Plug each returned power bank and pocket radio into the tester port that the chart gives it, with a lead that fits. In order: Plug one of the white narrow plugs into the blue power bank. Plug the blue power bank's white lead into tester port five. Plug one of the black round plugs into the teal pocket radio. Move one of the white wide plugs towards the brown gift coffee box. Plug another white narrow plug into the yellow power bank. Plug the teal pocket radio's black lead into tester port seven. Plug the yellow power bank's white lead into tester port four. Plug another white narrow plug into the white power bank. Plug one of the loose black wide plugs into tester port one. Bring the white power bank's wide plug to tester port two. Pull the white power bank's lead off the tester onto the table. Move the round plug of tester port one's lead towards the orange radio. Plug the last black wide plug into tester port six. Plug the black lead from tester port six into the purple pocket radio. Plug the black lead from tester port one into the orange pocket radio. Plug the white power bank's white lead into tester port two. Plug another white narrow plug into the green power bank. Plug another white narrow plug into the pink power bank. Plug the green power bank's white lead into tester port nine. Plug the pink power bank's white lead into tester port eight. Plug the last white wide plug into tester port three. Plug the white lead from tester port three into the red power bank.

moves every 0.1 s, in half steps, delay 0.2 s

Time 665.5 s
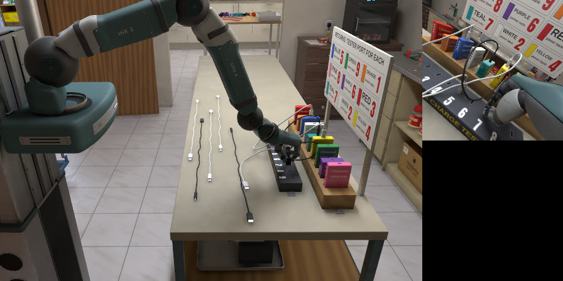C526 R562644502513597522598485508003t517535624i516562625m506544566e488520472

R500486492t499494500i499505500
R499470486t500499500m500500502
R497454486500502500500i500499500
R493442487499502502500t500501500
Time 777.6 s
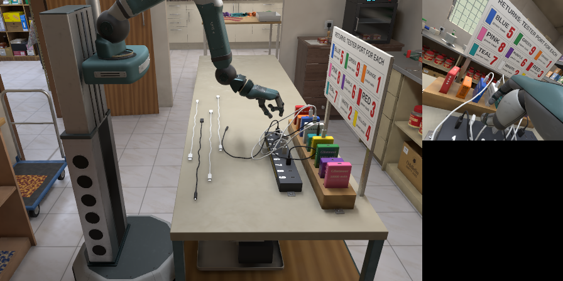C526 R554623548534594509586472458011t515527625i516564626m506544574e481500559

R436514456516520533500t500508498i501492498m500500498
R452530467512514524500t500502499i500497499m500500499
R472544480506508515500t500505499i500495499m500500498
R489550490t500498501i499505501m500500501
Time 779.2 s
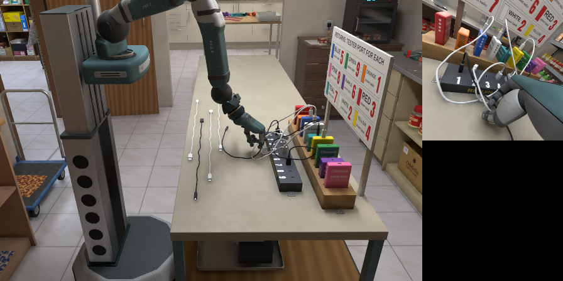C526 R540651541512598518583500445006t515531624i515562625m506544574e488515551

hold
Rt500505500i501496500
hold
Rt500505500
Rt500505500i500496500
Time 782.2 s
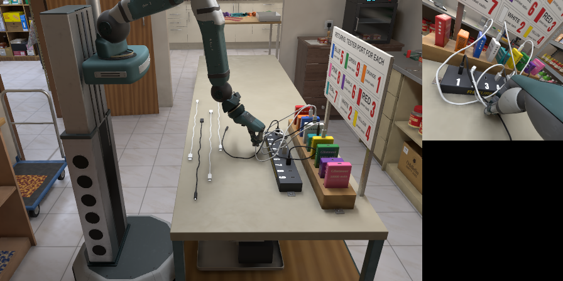C526 R540645541512598518584500445000t515542626i516552626m506545563e486510551

R495438505
R496438507500498500500
R493438514496494501500
R492438525493486504500
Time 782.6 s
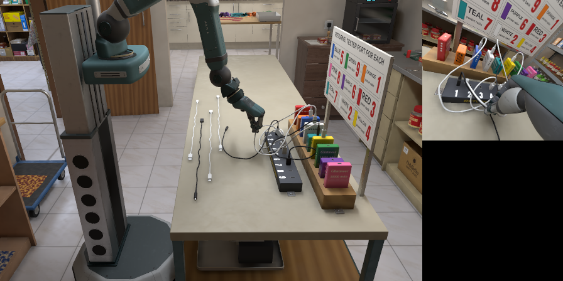C526 R539632542512598518584500446000t515542626i516552626m506545563e479498554

R484450545487474505500
R479466565484462508500
R477476574479456507500
R476482578479454507500
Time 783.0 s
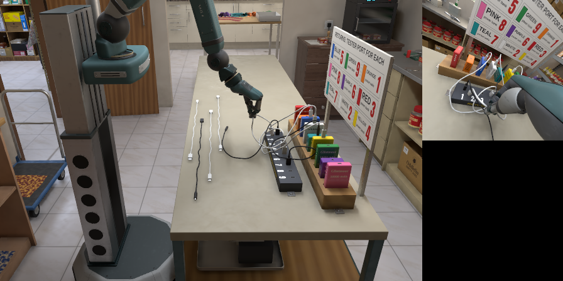C526 R535621551506599510593499462000t515542626i516552626m506545563e472488560

R479490580479452505500
R483498582481454505500
R489510581484458502500
R493518580485460500500
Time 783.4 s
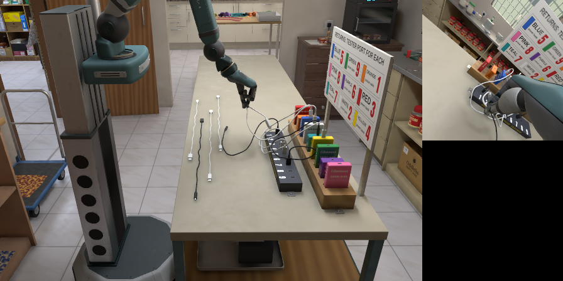C526 R530619566501600495600499497000t515542626i516552626m506545563e470484569

R497524577487462499500
R498528573487466499500
R499528568489470499500
R498524558491474498500
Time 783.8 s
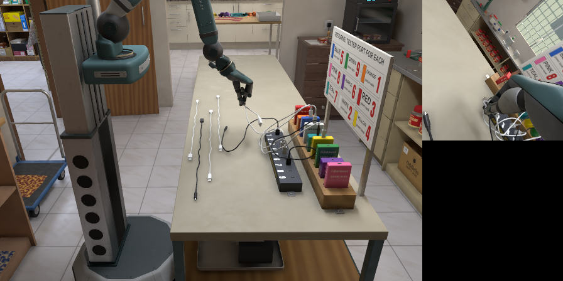C526 R530623581504599485597500525000t515542626i516552626m506545563e473487577

R499512537495484497500
hold
R499500504
hold
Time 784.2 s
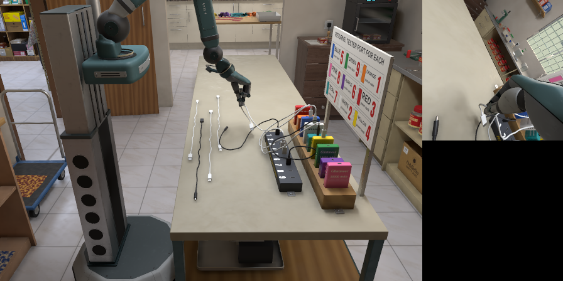C526 R530627589508598481593500537000t515542626i516552626m506545563e475490581

hold
hold
hold
hold
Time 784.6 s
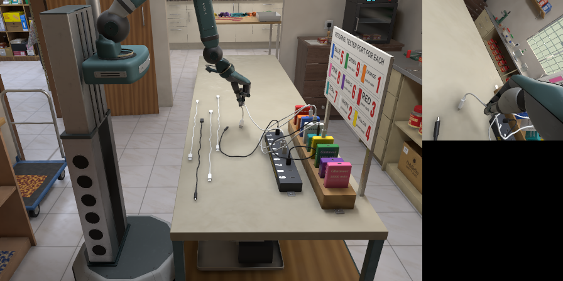C526 R530627589508598481593500537000t515542626i516552626m506545563e475490582

hold
hold
hold
hold
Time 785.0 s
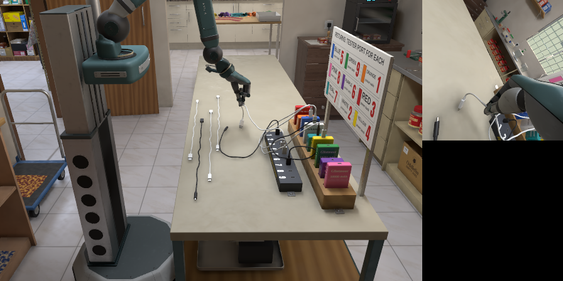C526 R530627589508598481593500537000t515542626i516552626m506545563e475490582

R511494526502498501500
R521488552507496502500
R525486566507496502500
R525486568509498504500
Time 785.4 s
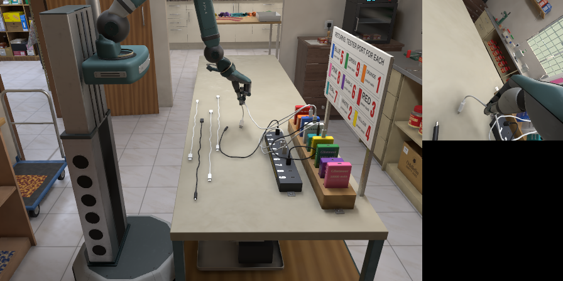C526 R532625594507598484593500538000t515542626i516552626m506545563e475490584

R525486568509498504500
R524490564507498502500
R520510538505500503500
R515532511504504501500
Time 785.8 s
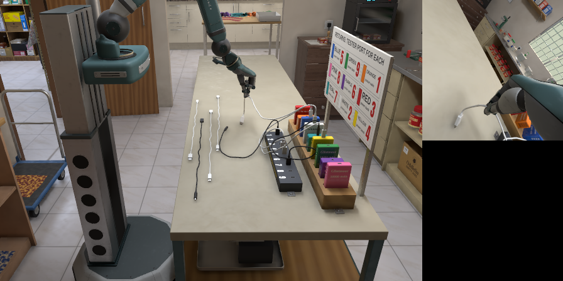C526 R537623608505599489592500539000t515542626i516552626m506545563e474490590

R509542487502506500500
R504544476
R505538470498504499500
R506534466498504499500
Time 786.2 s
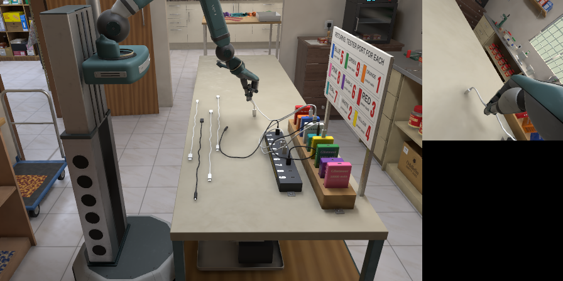C526 R540631607504599490593500536000t515542626i516552626m506545563e479497590

R505534462498504499500
R502534460495502497500
R505532462495502497500
R505532464
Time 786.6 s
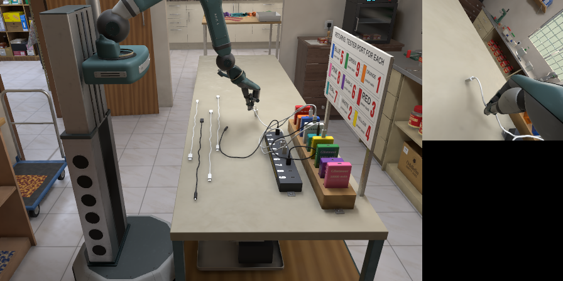C526 R541638600504599488594500534000t515542626i516552626m506545563e484503587

R504532468498504499500
R503532472
R502532477498504500500
R503532481500504500500
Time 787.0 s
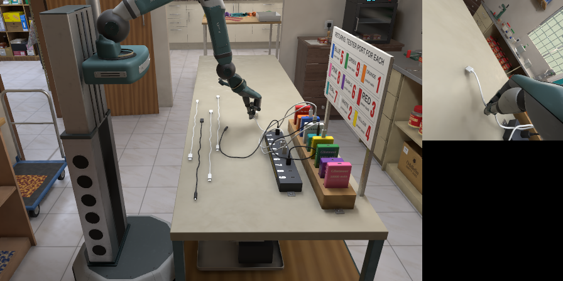C526 R542645593505599486595500532000t515542626i516552626m506545563e488508584

R502532483500504500500
R502530483
R501518489500502498500
hold
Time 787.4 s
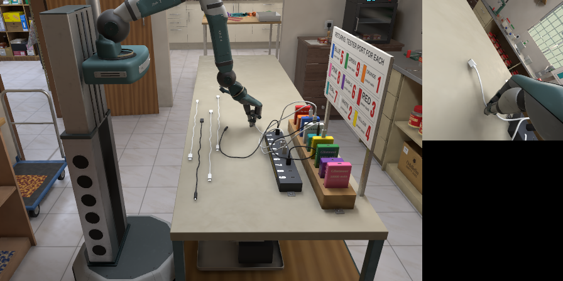C526 R542652589504599486596500530000t515542626i516552626m506545563e491515582

R500500498
hold
hold
R500500500
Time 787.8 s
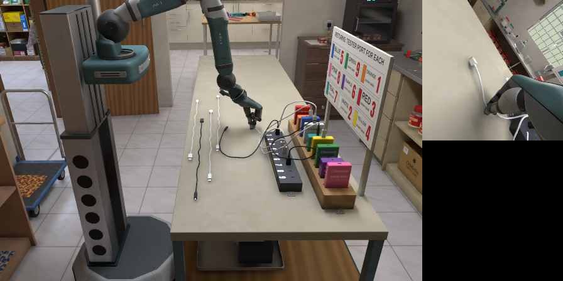C526 R542653589505599486596499529000t515542626i516552626m506545563e491515582

Rt501509497i501493497m500500502
Rt501495499i500505500m500500504
Rt501486499i499513500m500499506
Rt500487498i498517501m500498508
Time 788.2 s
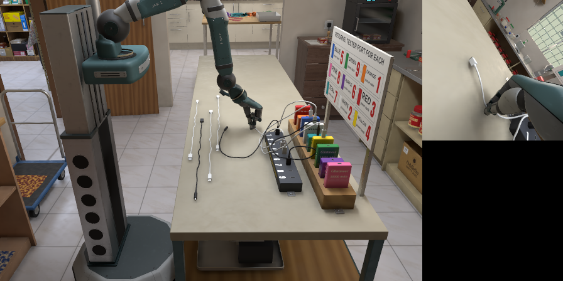C526 R542653589505599486596499529000t515540626i517551625m506545565e491515582

Rt501489498i498518499m500499507
Rt500495499i499507499m500499504
Rt500499500i500500499m500500502
Ri500497500
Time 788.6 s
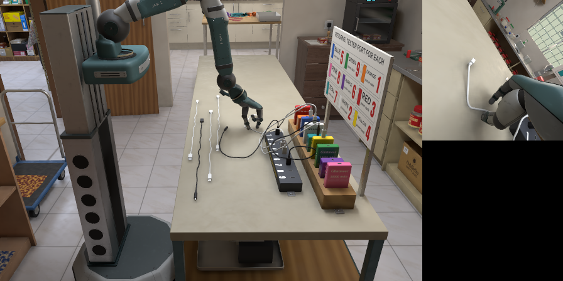C526 R542653589505599486596499529015t515526624i515569626m506543574e491515582

hold
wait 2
R500498500
R500484500
R500466500
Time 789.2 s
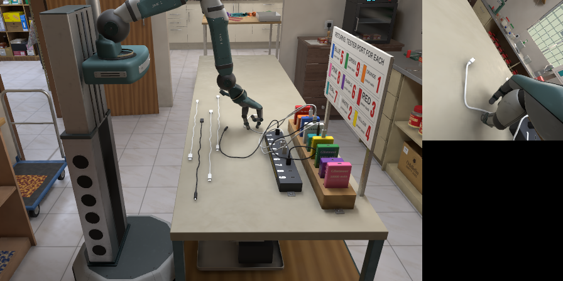C526 R542653589505599486596499529013t515527624i515567626m507543574e491515582

R498452500
R494442500
R490426500
R487410499
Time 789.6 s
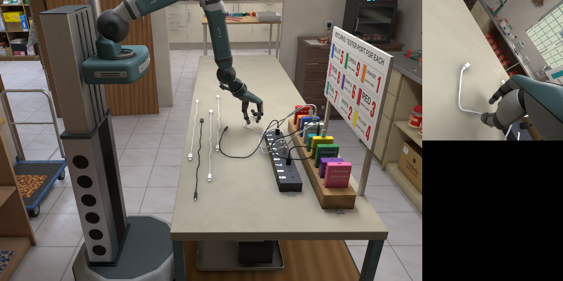C526 R542643589505599486596499529013t515527624i515567626m507543574e487507582

R485402500
R484402500
R484408500
R485414500
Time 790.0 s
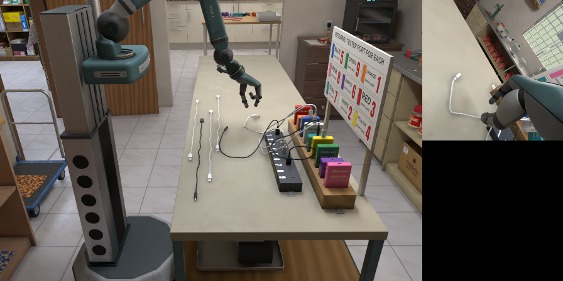C526 R539623589505599486596499529012t515527624i515567626m507543574e475490581

R490432500
R492448500
R496472499
hold
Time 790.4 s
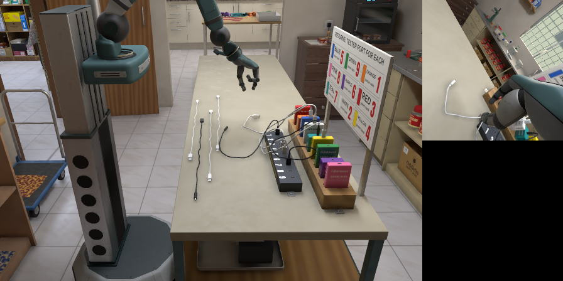C526 R536608589505599486596499529012t515527624i515566626m507543574e463479580

hold
hold
hold
Rt500496501i500506501
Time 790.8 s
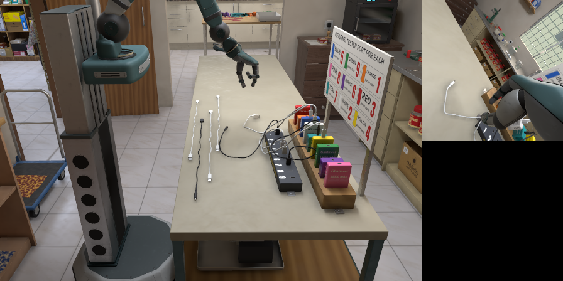C526 R536607589505599486596499529012t515527624i515566626m507543574e462478579

Rt499484502i499518502
Rt500471501i500529500
Rt501469499i501528498
Rt501476496i501521496
Rt500487497
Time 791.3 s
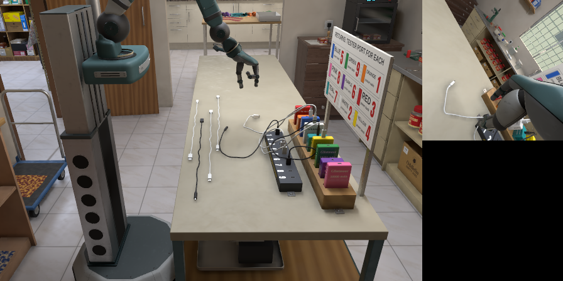C526 R536607589505599486596499529046t515506626i515590627m507543574e462478579

hold
hold
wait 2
R467506492510514500500t500514502i500490501
R434514483521530501500t500517501i500487501
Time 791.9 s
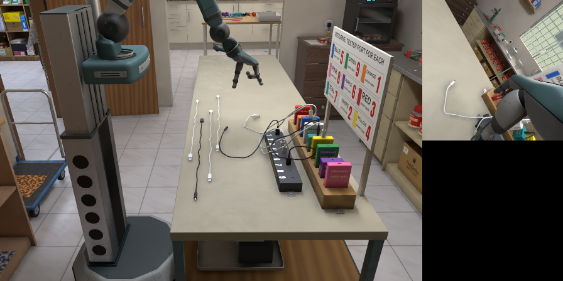C526 R536607589505599486596499529070t515488623i515603625m506543574e462478579

R423534480527538500500t500514498i500488498
R429560481529542499500t500509492i500491490
R445588485531542499500t500511485i500488482
R462602489531542499500t501510485i501490485
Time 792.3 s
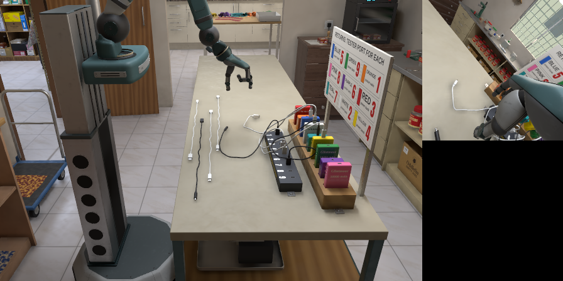C526 R523612586504600500600496507046t515505623i515588624m506543574e464479578

R470606489529540499500t501511490i501490492
R473604490529536499500t501511495i501490498
R478588493522530499500t501510498i501489500
R484564496518522498500t500500499i500500499
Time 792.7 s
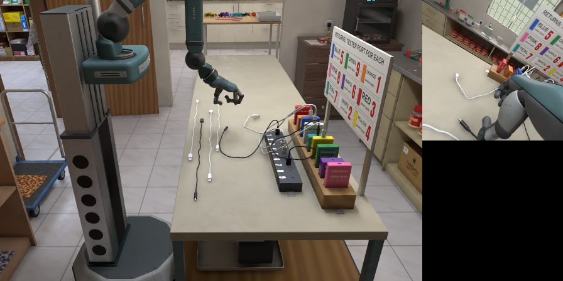C526 R515634585508597521597498476025t516518607i516574608m506543574e483499577

R491534496510512498500t500501499i500499499m500500498
Rt500504500i500497500m499500500
R500502498t500498500i501497500
Rt500500499i501495499m500500499
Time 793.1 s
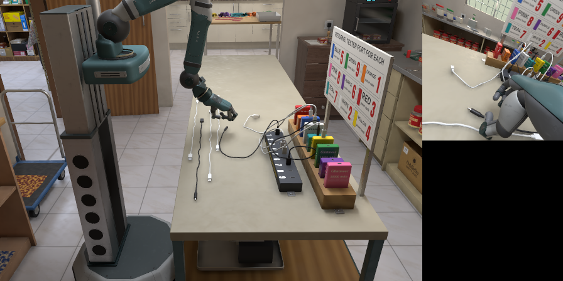C526 R512645585513594531593500463017t517524606i517568607m506543573e489509576

Rt501501500i500500501m501500500
Ri500499500
Rt501503501i500500501m500500501
R501510504t500501500i500498500
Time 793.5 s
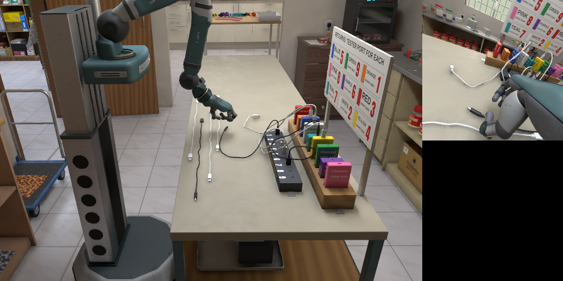C526 R512645584513594530593500463013t517526606i518565607m506543573e489510576

R505532513500496500500t500503499i500496499m500500498
R509548520500494500500t500501500i500499500m500501500
R509550520500494500500t500502500i500502500m500500501
R506542517500496500500
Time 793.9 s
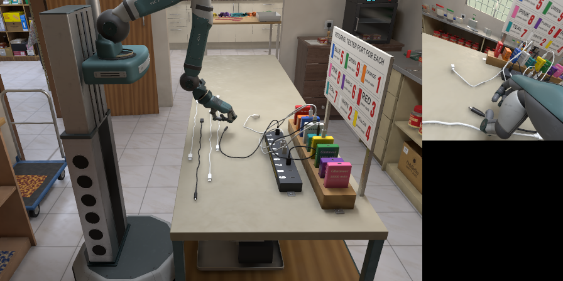C526 R513650586512594531593500464009t518528606i518562607m506543573e492516578

R505530513500496500500
R508518506
R513508501500500500500
R516504496500502500500
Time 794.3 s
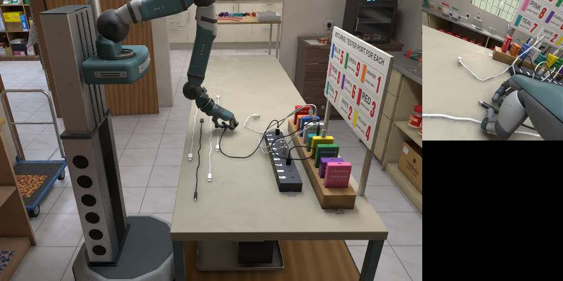C526 R514658590511595531595500467009t518530606i518565607m506543574e494523580

R517500494
R517502494500502500500
R515504494
R509506496
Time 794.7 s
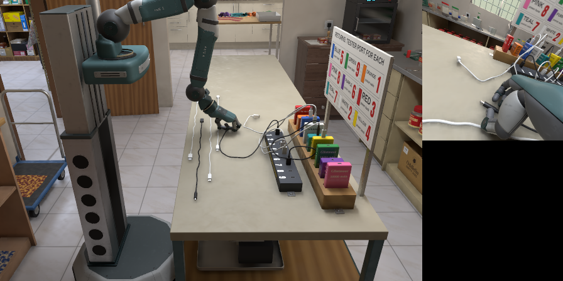C526 R518659589511595531594500467009t518530606i518565607m506543574e494523580

Rt500499501
Rt499499501
hold
Ri499500501
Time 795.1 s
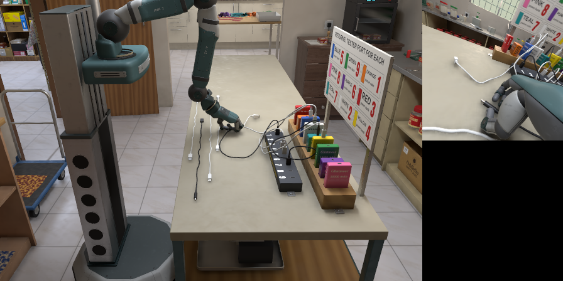C526 R519659588511595531594500466009t518529606i518565607m506543574e494523579

Rt499504501i500496501
hold
Ri501495500
Rt500503500i501495500
Ri500495500
Rt499499500i500495500
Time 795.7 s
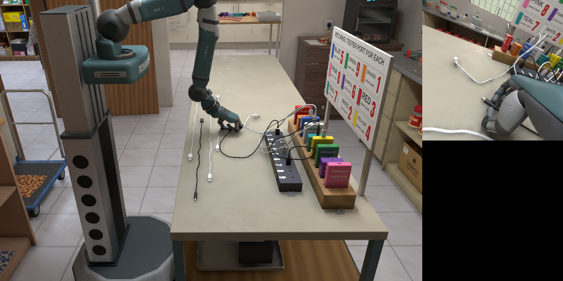C526 R519659588512595531594500466004t518533606i518560608m506543574e494523579

Rt499496501i500495501
Rt500499500i500501500m500500499
Ri500502500m500500498
Rt500502500i500501500
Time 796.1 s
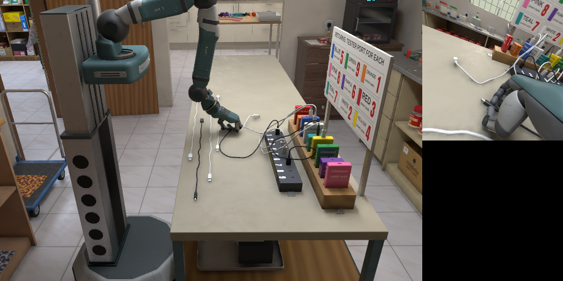C526 R520659588512594531594499466001t518532606i519555608m506543574e494523579

Rm500500498
hold
hold
hold
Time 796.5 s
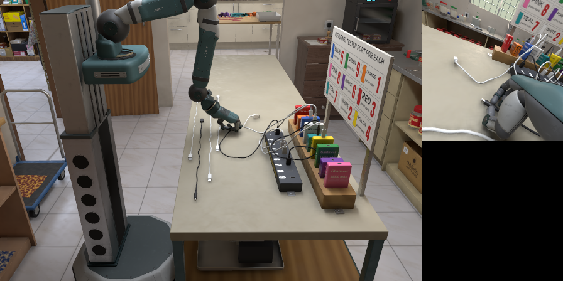C526 R519659588512594531594499466000t518534605i519556607m507543572e494523579

R498504500508508498500
R498506500521522493500
R498506500530532486500
R496506499534534481500
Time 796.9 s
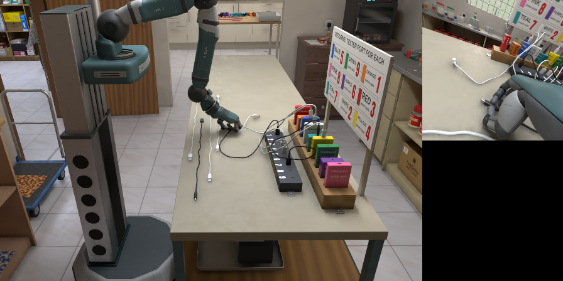C526 R520659588517592536591500459000t518535605i519556607m507543572e495525579

R496506499537532476500
R498506500537530474500
R498506500530522478500
R498506500516512488500
